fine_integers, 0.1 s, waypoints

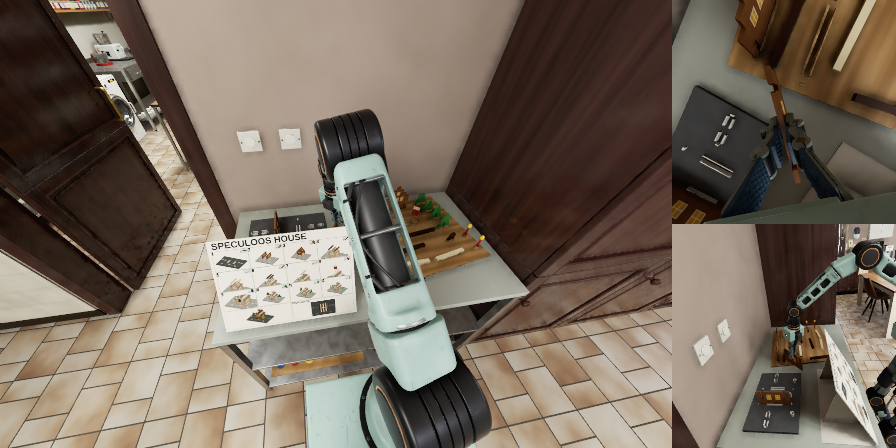R 643 8 115, 12 -12 -99, -71 -71 0, 6. Base. Camera 1 122 743, 71 -11 -70, -16 -99 0
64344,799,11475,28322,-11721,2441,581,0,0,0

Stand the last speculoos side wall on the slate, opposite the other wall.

67747,10949,12058,30590,-5075,2603,0,34,26,1
